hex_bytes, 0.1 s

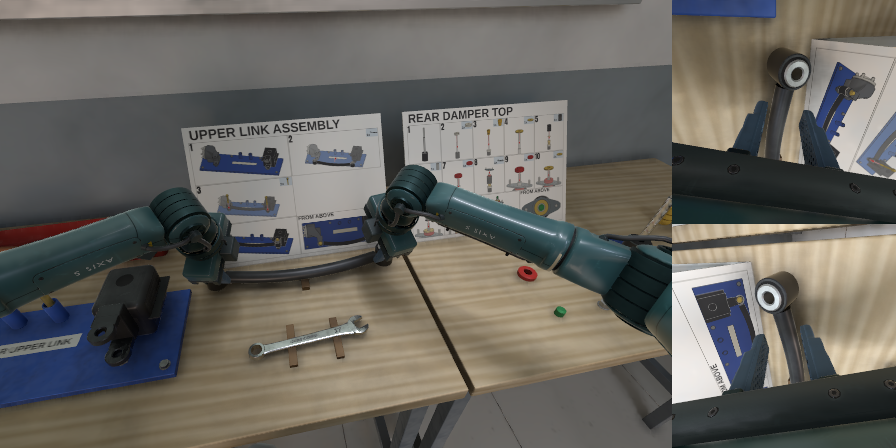R 80 459 493, -15 91 39, 33 42 -84, 35. L -210 461 440, -1 91 42, 3 -42 91, 35. Base. Head -11 39. Camera 536, 0 63 78, 100 0 0

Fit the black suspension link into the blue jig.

7E87FB850800800800AD67E57FB84C800800800AD5800800800800800
